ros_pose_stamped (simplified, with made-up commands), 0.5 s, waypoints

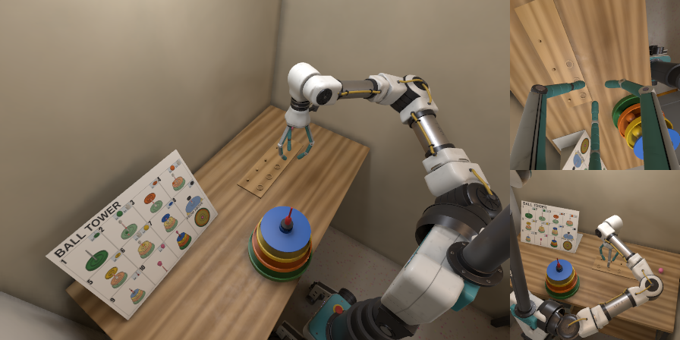R 562 -120 185, -6 2 -100, -82 57 6, 46, tips 0 -29 199, 25 15 200, -26 15 199. Base. Camera 191 452 862, 45 -47 -76, -68 -73 5
pose: {position: {x: 0.5622, y: -0.1198, z: 0.1846}, orientation: {x: 0.465, y: -0.885, z: -0.023, w: 0.020}}
gripper: {position: 0.0461}
thumb: {thumb_x: 0.0000, thumb_y: -0.0293, thumb_z: 0.1993}
index: {index_x: 0.0254, index_y: 0.0149, index_z: 0.1998}
middle: {middle_x: -0.0255, middle_y: 0.0149, middle_z: 0.1994}
base: {forward: 0.0000, left: 0.0000, turn_left: 0.000}

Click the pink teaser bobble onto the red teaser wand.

pose: {position: {x: 0.6921, y: -0.2823, z: 0.1263}, orientation: {x: 0.465, y: -0.885, z: -0.009, w: 0.005}}
gripper: {position: 0.0463}
thumb: {thumb_x: 0.0000, thumb_y: -0.0292, thumb_z: 0.1992}
index: {index_x: 0.0254, index_y: 0.0142, index_z: 0.1994}
middle: {middle_x: -0.0253, middle_y: 0.0149, middle_z: 0.1993}
base: {forward: 0.0000, left: -0.0002, turn_left: 0.000}
